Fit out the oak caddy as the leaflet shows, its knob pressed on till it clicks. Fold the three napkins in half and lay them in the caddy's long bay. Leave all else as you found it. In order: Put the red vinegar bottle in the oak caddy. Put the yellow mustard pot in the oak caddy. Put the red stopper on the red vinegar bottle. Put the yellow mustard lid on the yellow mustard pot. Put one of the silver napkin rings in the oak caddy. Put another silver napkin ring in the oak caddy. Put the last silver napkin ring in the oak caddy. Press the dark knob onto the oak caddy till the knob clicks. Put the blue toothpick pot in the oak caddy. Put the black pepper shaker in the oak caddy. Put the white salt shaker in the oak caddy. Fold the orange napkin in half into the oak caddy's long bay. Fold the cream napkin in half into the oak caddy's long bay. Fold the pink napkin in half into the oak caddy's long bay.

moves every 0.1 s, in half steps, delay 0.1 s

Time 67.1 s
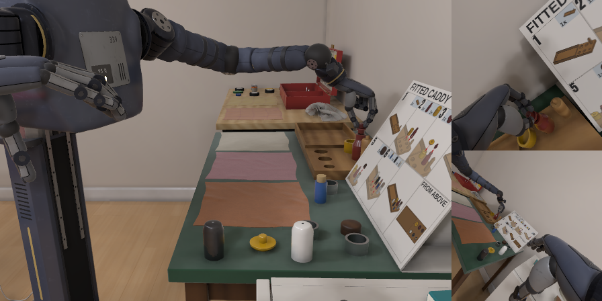C517 R456532361543587525575450544096t515488623i521606624m504606625r487607622l472604602e344504359 L592569526511599500401511505008t515465624i524444625m506442625r490457557l479458552e501528580

L500508500
L500510500
L500508500
L500508500
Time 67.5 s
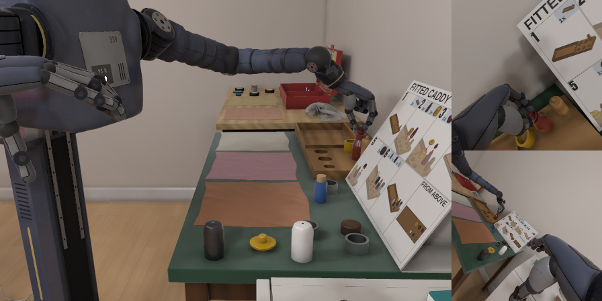C517 R456532360543587525575450544096t515488623i521606624m504606625r487607622l472604602e344504359 L592571526511599500401511505008t515465624i524444625m506442625r490457557l479458552e501528580

L500506500t501493498i499503499m500505498
L500504500
L500502500
hold
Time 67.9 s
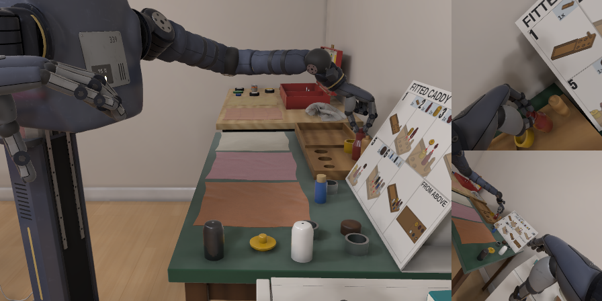C517 R456532361543587525575450544096t515488623i521606624m504606625r487607622l472604602e344504359 L593572526511599500401511505008t515466624i524444625m506442625r490457557l479458552e501529580

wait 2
Lt501495499i499502499m500503499
Lt500499500i500501500m500501500
Lt500501500i500499500m500499500
Lt500502500i500498500m500497500
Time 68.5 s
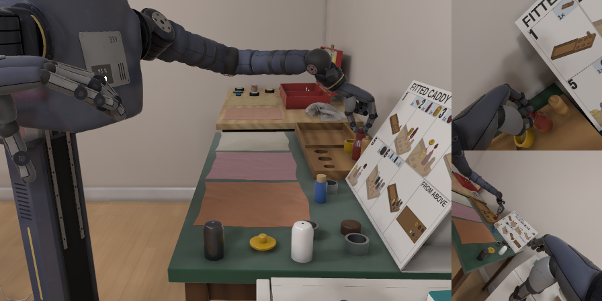C517 R456532361543587525575450544096t515488623i521606624m504606625r487607622l472604602e344504359 L593572526511599500401511505009t515466625i523443625m506442626r490457557l479458552e501529580

Lt500503500i500496500m500496500
Lt500505500i500494500m500494500r500500501l500500501
Lt500506500i500492500m500492500r500500502
Li500493500m500494500r500503504l501503503
